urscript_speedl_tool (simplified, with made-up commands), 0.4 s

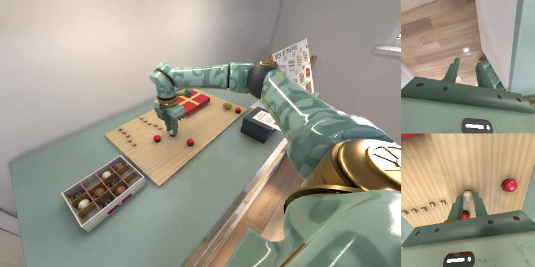R -113 402 473, -1 100 0, 77 1 -63, 25. L -518 351 -19, 0 100 0, 94 -1 34, 38. Base. Head -46 42. Camera 1239, 0 67 75, 100 0 0

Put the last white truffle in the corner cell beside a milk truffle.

right: speedl(in_tool([-0.009, 0.003, -0.054, 0.00, 0.00, 0.00]), a=5)
right: rq_move(205)
left: speedl(in_tool([0.000, 0.000, 0.000, 0.00, 0.00, 0.00]), a=5)
left: rq_move(167)
set_base([0.000, 0.000, 0.000])
set_head([0.00, 0.00])
